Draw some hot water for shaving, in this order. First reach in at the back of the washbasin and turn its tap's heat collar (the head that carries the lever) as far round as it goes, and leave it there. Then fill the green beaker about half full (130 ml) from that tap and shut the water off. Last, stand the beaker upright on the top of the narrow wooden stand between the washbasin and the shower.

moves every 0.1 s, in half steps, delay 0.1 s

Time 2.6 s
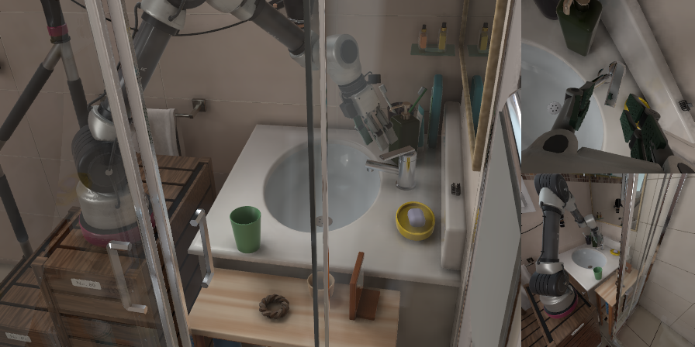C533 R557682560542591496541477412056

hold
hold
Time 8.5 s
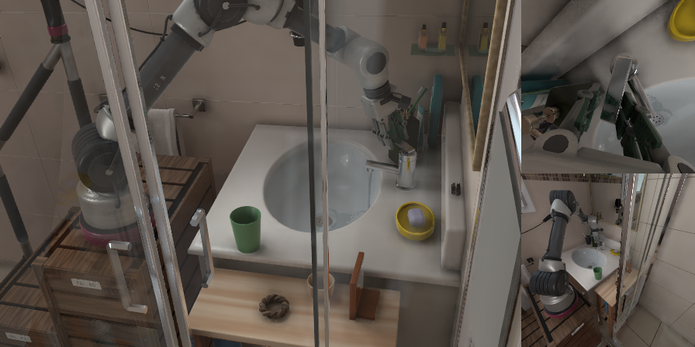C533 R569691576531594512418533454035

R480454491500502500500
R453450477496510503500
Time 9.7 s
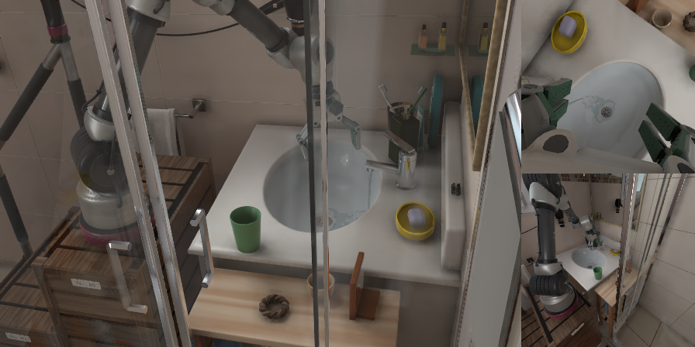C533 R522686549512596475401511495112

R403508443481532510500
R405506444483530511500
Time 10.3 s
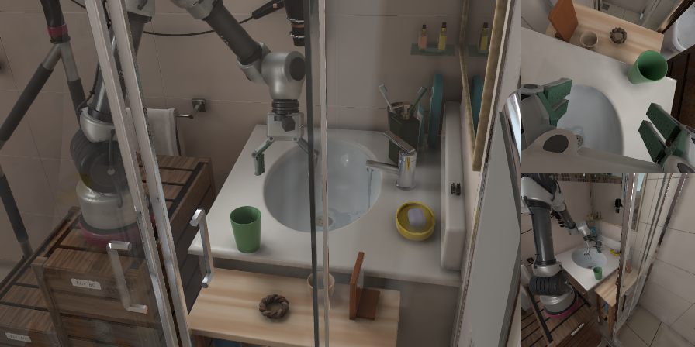C533 R493688531490590457404502528112

R417504452485528510500
R438502464488520509500
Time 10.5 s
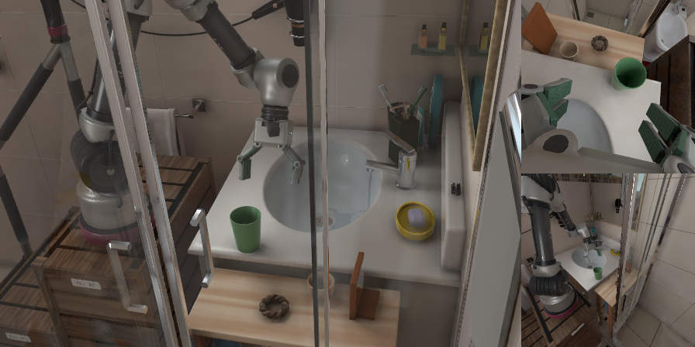C533 R484689526483587454407501537112

R460500478492512507500
R481500490
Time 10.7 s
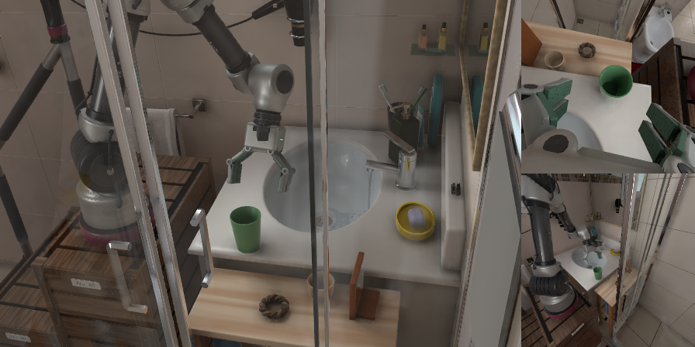C533 R480690523478585452409500541112

R491498495
hold
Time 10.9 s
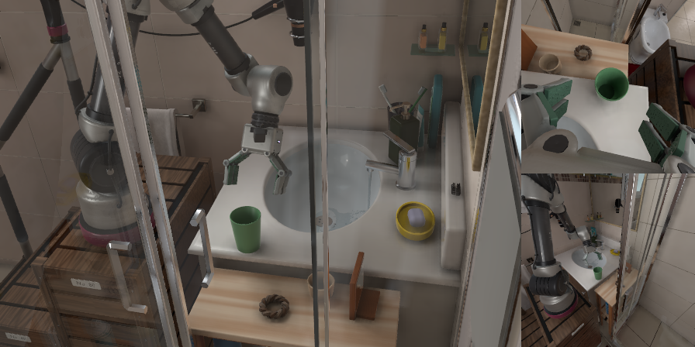C533 R479690523478585452409500542112

R497498501500502500500
hold
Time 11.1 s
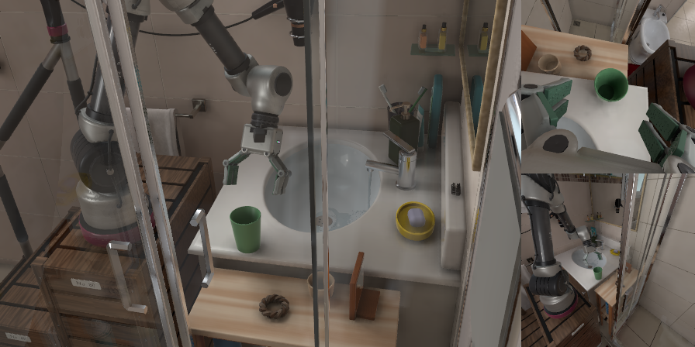C533 R479690523477585452409500542112

hold
R495508493
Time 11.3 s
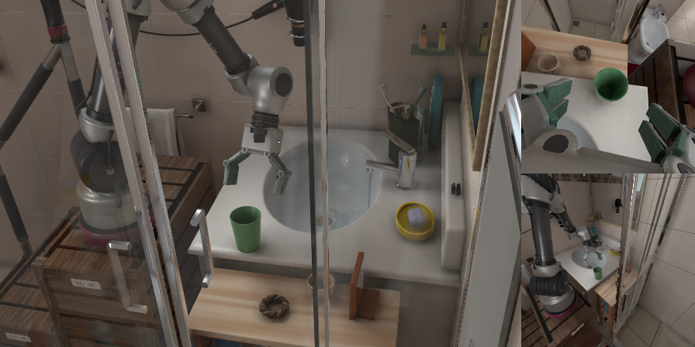C533 R479690523477585452410500543112

R489524483
R485538474
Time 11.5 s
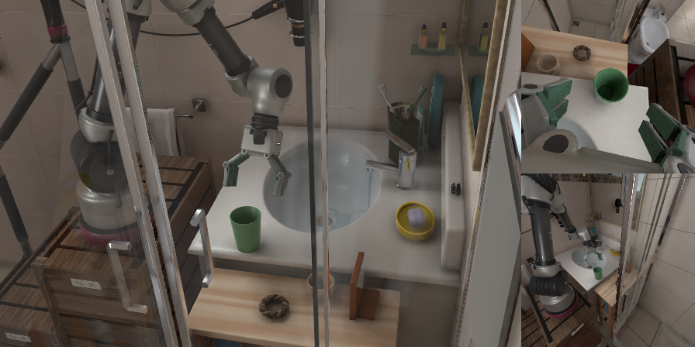C533 R478692521477585452410500543112

R482546470
R480548466
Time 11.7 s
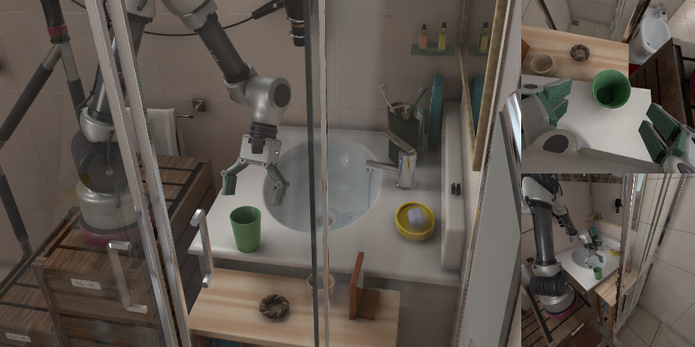C533 R476698518477585452410499543112

R481548467500500500460
R484538475498500499460
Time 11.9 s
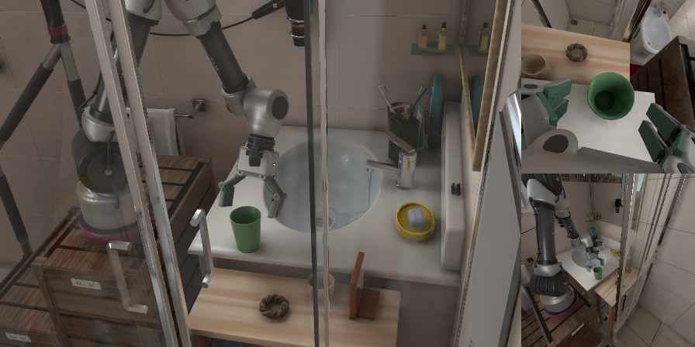C533 R475703514476585452410499543112

R488526484499498497460
R493510492501498498500
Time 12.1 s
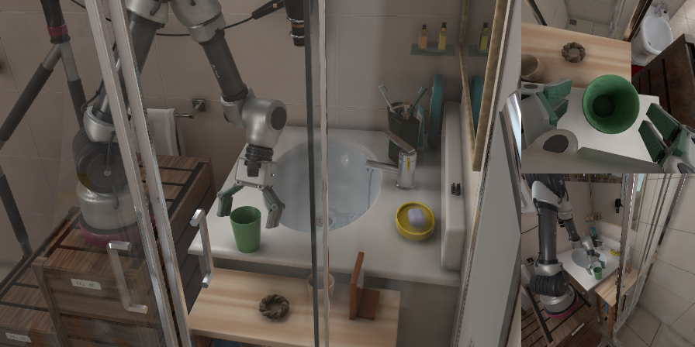C533 R473706512477584452410500543112

R497502496
R498498499500500500460
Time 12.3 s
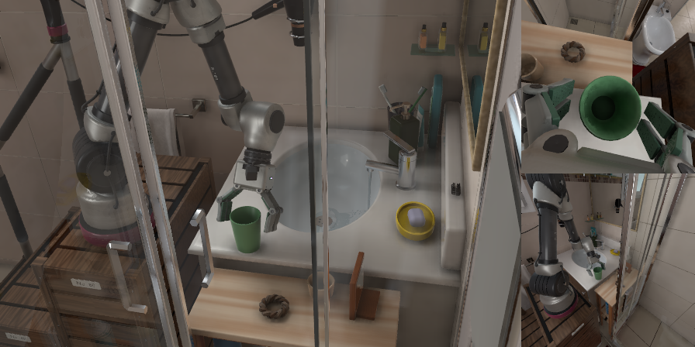C533 R473707512477585452409500542086

R497498501500500500469
hold
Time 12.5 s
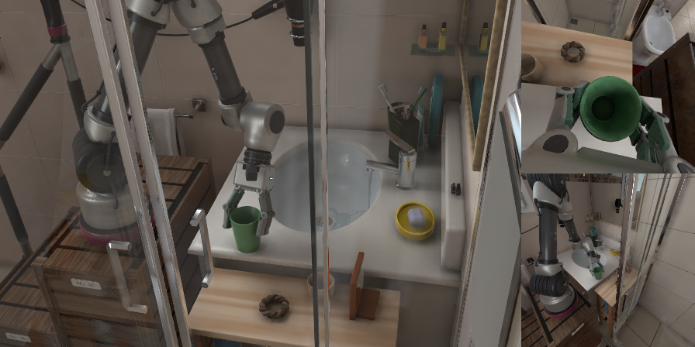C533 R473707512477585452409500542072

hold
R498496499
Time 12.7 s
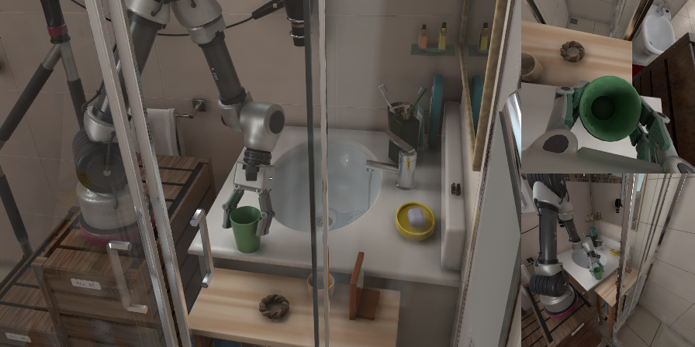C533 R473707512477585452409500542069

hold
hold
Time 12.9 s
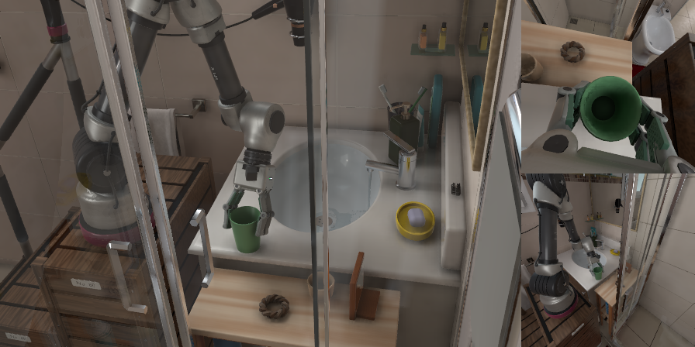C533 R473707511477585452409500542069

hold
R509480512500494500500
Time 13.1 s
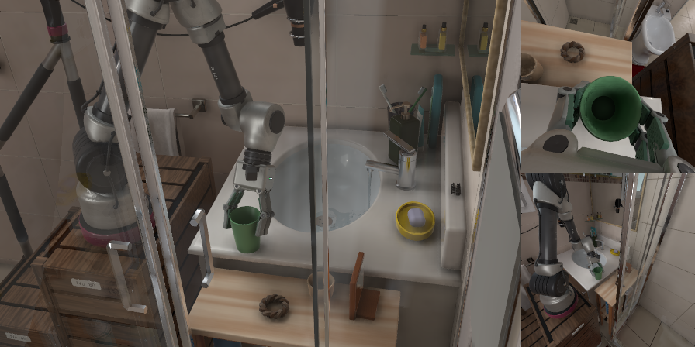C533 R473707511477585452409500542069

R521466528500486500500
R538466548500476500500
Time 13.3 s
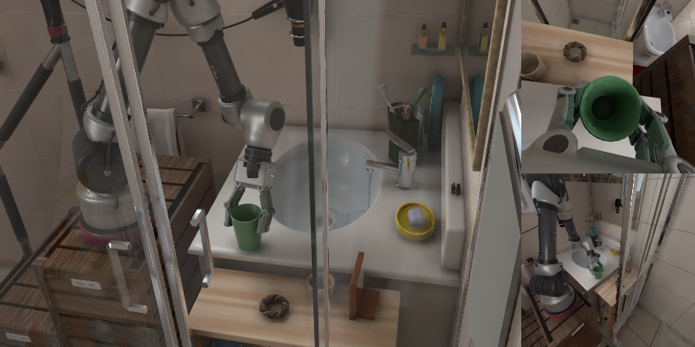C533 R475704514480585451408500538069

R553478563500468500500
R561488572500464500500
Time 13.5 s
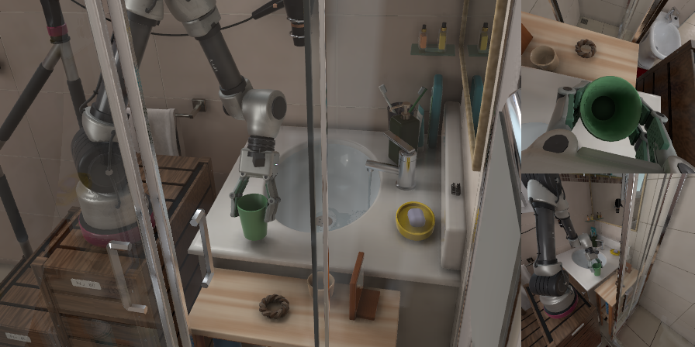C533 R482701523487585448403500524069

R561496572500462500500
R561498572501462498500
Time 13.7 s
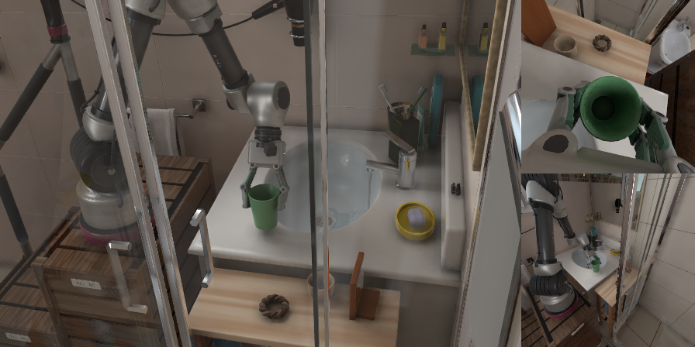C533 R489701530494584447401499510069

R561498572501462498500
R563498573503462499500
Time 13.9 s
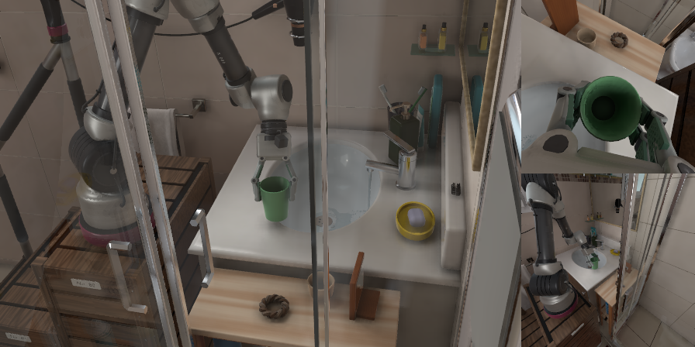C533 R494701536500584446400500500069

R563498573503462499500
R563500573501462498500
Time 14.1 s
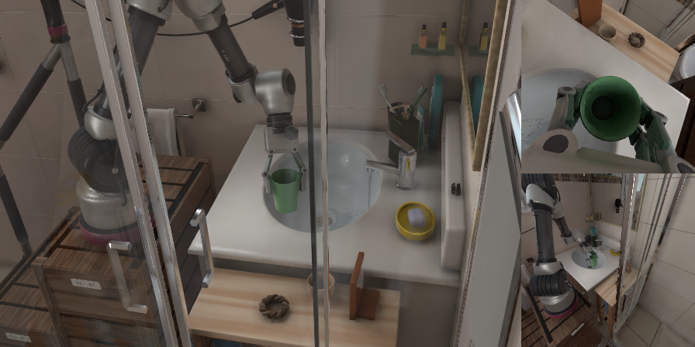C533 R501701544507585447401499487069

R561500572501462498500
R558506565501462498500
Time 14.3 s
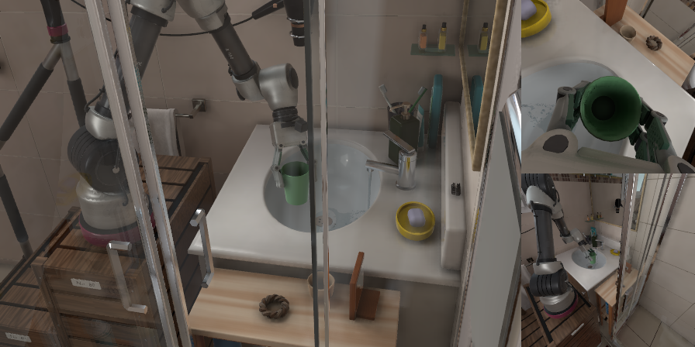C533 R507701552514584448404499473069

R555512557503462499500
R551522548503462499500
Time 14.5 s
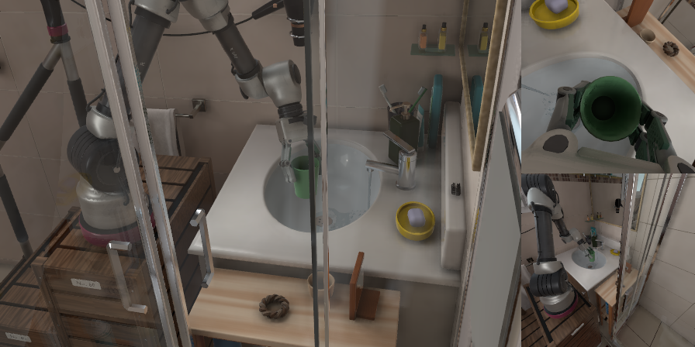C533 R513703558521585451408499460069

R546528541501462498500
R541534534501462498500
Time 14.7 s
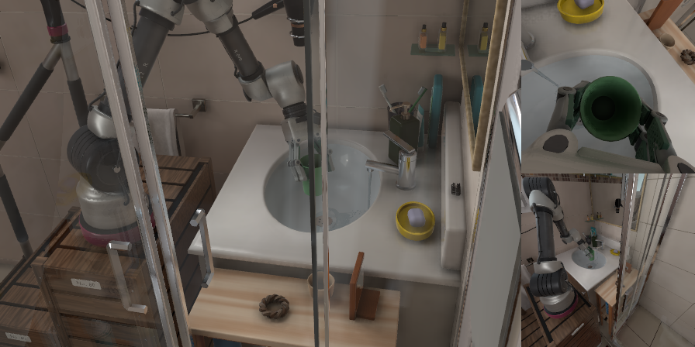C533 R518706562527584454414499448069

R540540526503462499500
R539542524503462499500
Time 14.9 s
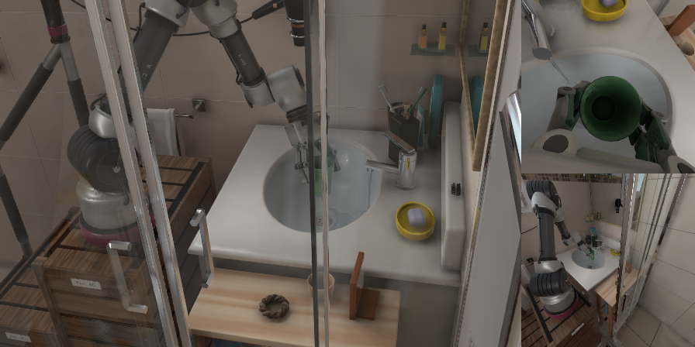C533 R523710566533584458422499437069

R538544523503462499500
R538542523503462499500
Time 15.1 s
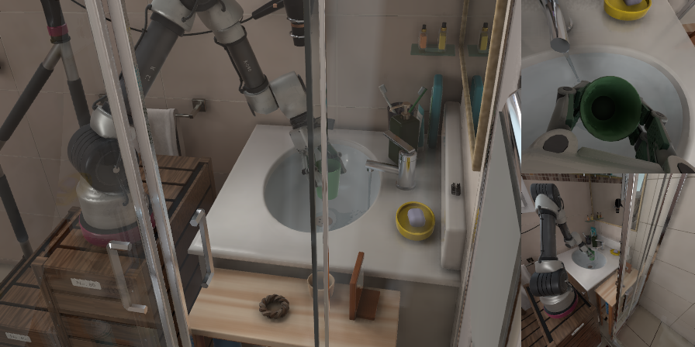C533 R527715568538584463431499427069

R539542521503462499500
R546536516503466499500
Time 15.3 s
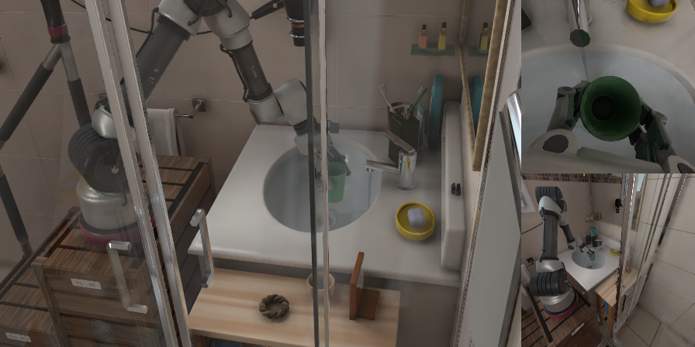C533 R532719571543584468442499419069

R556528510503472499500
R563516502502478501500
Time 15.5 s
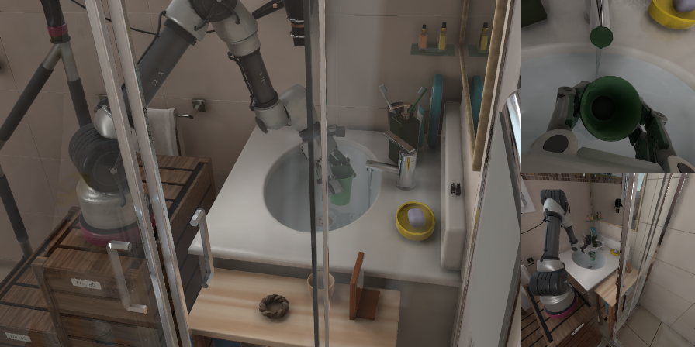C533 R538723572546584473450500413069

R561506497502486501500
R549498494501492498500
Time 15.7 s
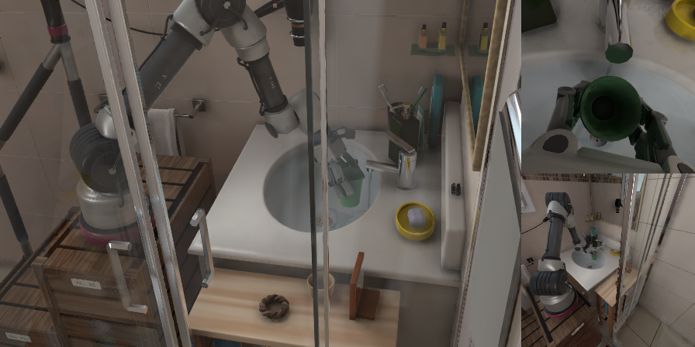C533 R544724572547585476455499410069

R532498495501496498500
R516496495
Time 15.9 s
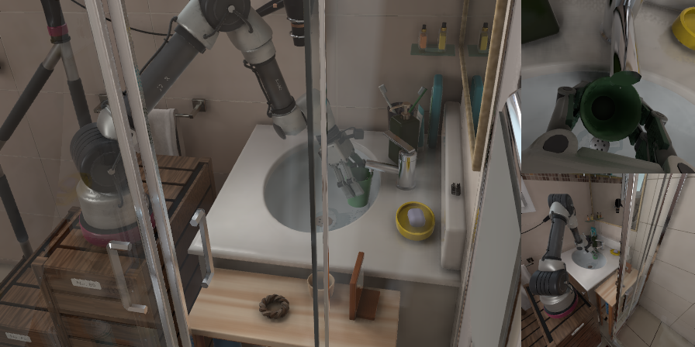C533 R548724572548585477457500410069

hold
hold
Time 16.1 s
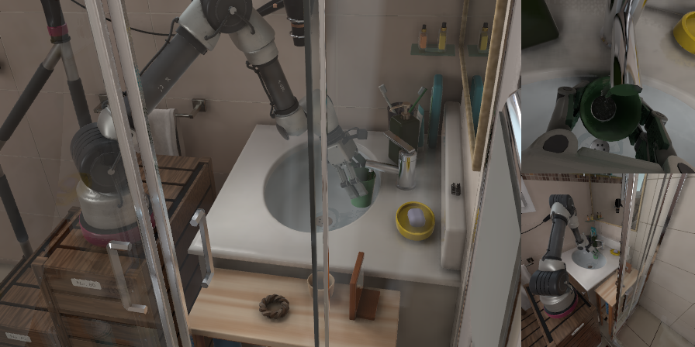C533 R549724571548585477457500410069

hold
hold
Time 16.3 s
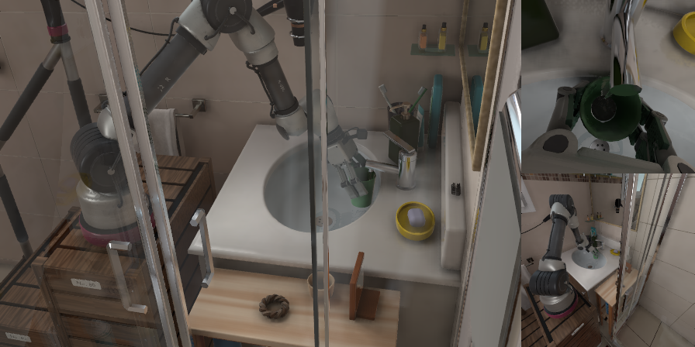C533 R549724571548585477457500410069

hold
hold
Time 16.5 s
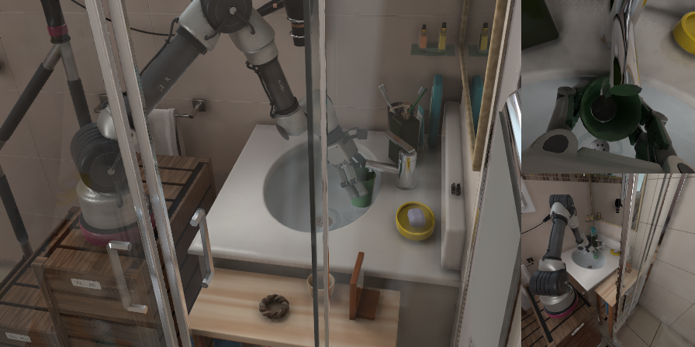C533 R549724571548585477457500410069

hold
hold
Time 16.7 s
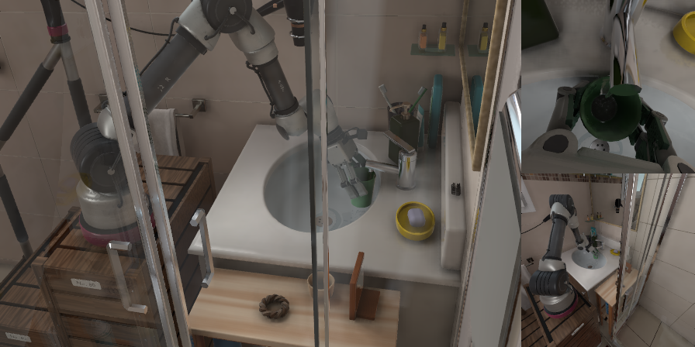C533 R549724571548585477457500410069

hold
hold
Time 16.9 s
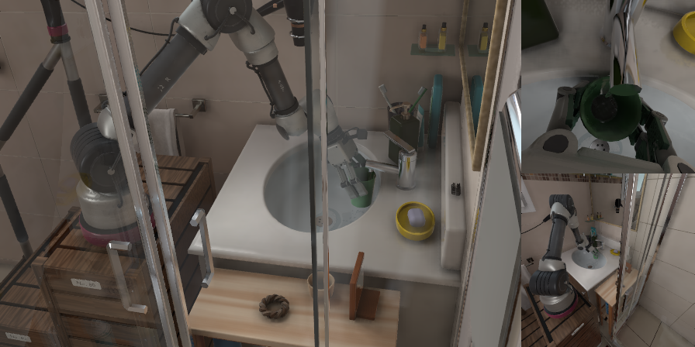C533 R549724571548585477457500410069

hold
hold
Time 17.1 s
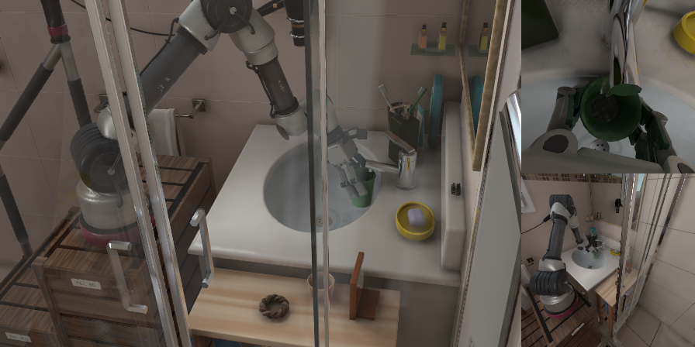C533 R549724571548585477457500410069

hold
hold
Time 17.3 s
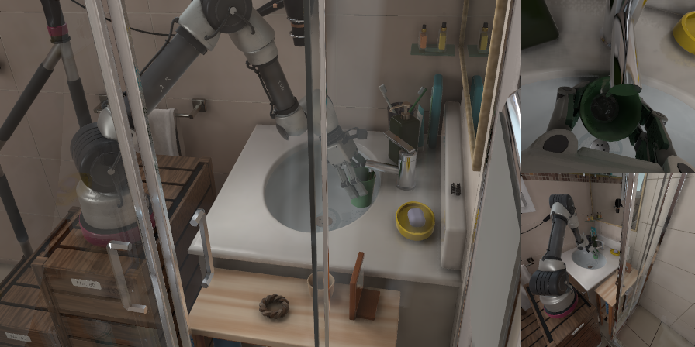C533 R549724571548585477457500410069

hold
hold
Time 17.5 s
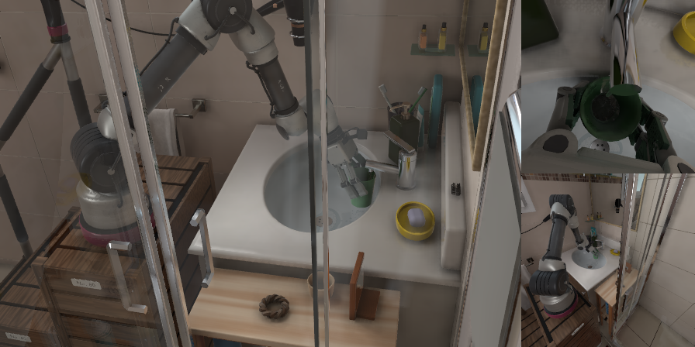C533 R549724571548585477457500410069

hold
hold
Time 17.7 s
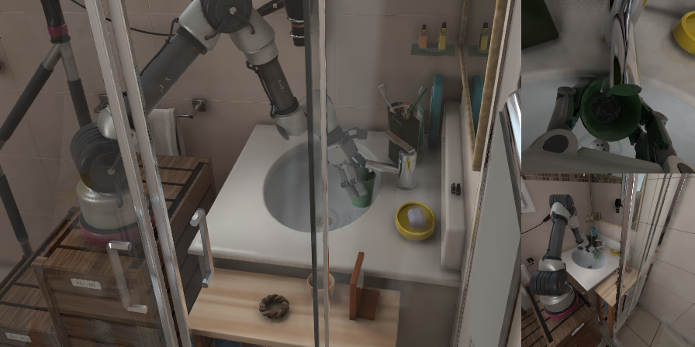C533 R549724571548585477457500410069

hold
hold
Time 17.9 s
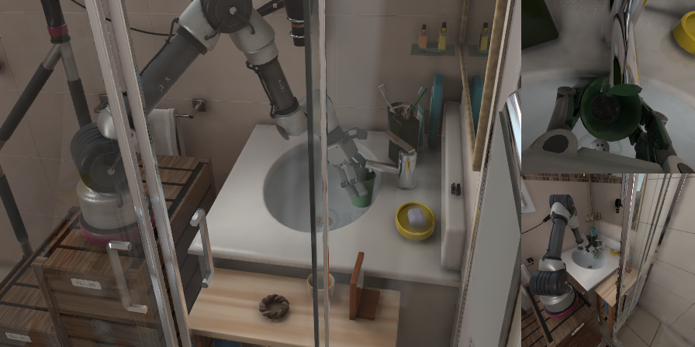C533 R549724571548585477457500410069

hold
hold
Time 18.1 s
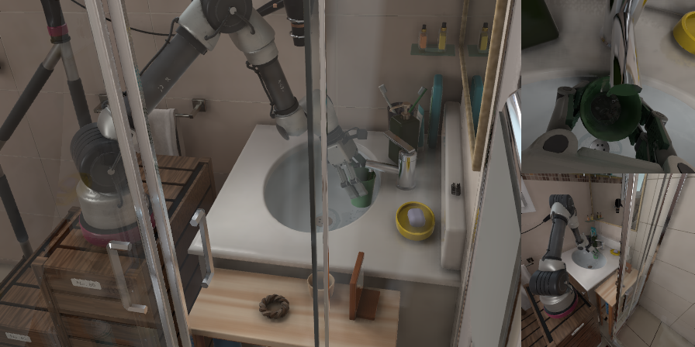C533 R549724571548585477457500410069

hold
hold
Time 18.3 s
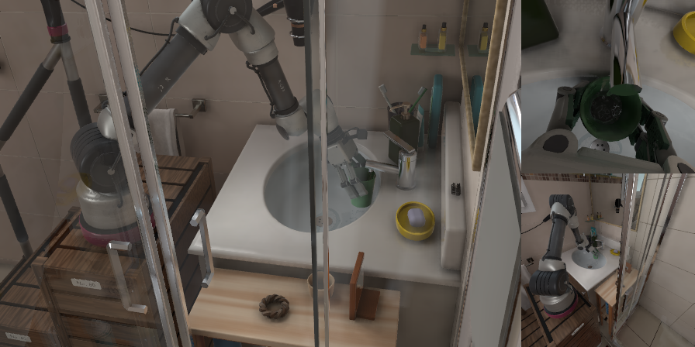C533 R549724571548585477457500410069

hold
hold
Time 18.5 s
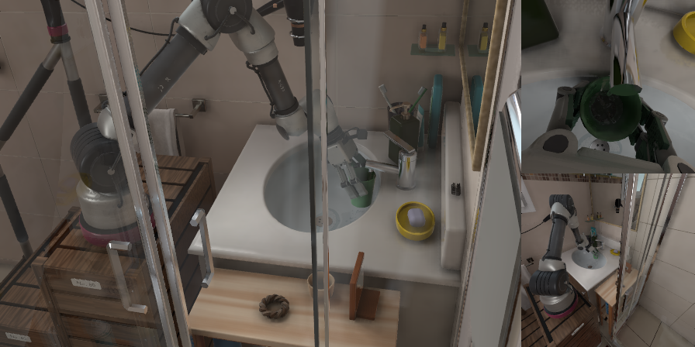C533 R549724571548585477457500410069

hold
hold
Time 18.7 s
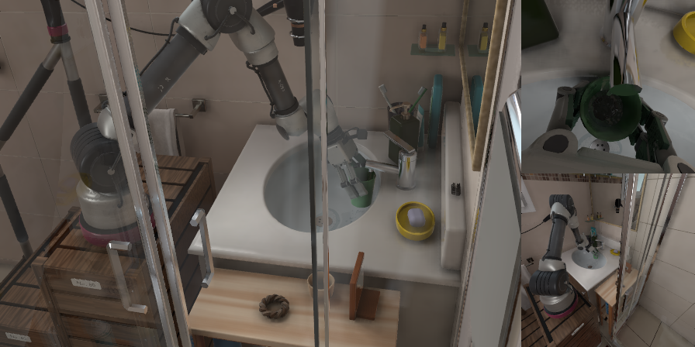C533 R549724571548585477457500410069

hold
hold
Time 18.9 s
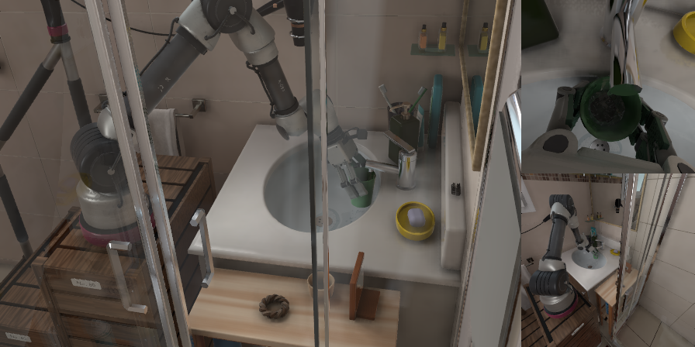C533 R549724571548585477457500410069

hold
hold
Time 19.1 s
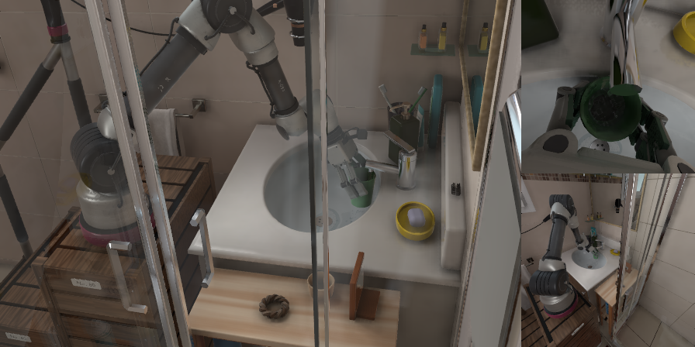C533 R549724571548585477457500410069

R496496500
R491496500
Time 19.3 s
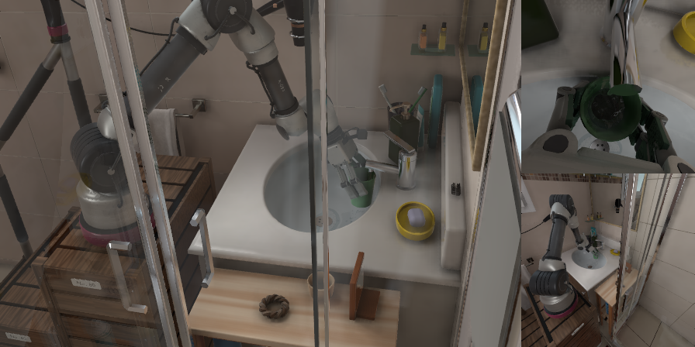C533 R549724571548585477457500410069

R473492499
R454486496
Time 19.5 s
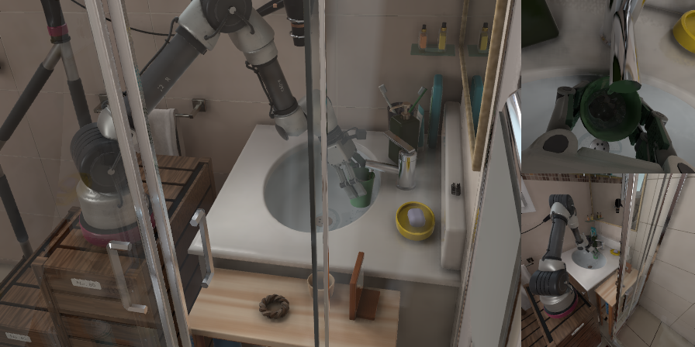C533 R547724571548585477457500410069

R440468485500502500500
R436452472500504500500
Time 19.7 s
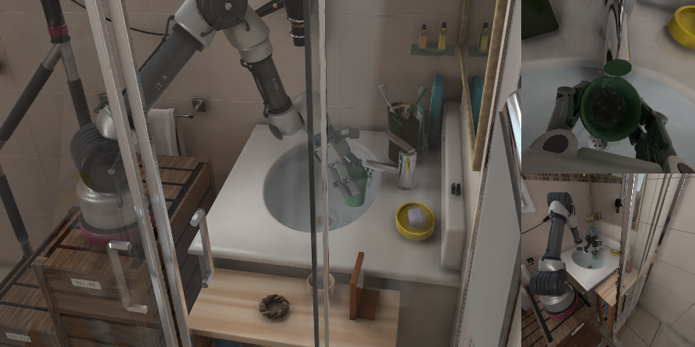C533 R541722570548585477457500410069

R451430455500506500500
R472420439499508502500
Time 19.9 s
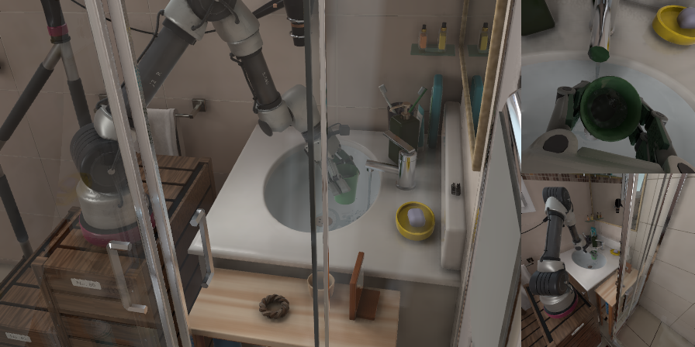C533 R535715566548584476455500411069

R485420426499512502500
R491432416500514500500
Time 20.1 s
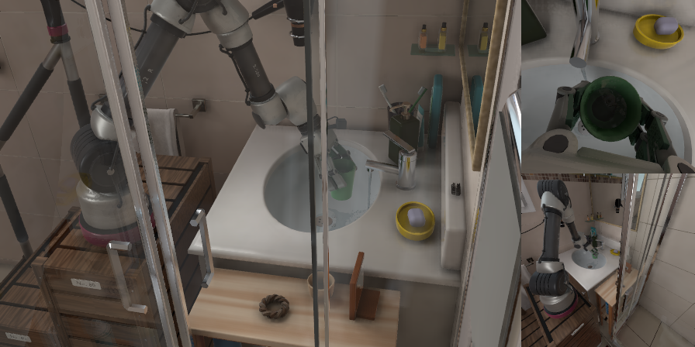C533 R534707559547585475452500412069

R497454405500514500500
R504476395498514499500
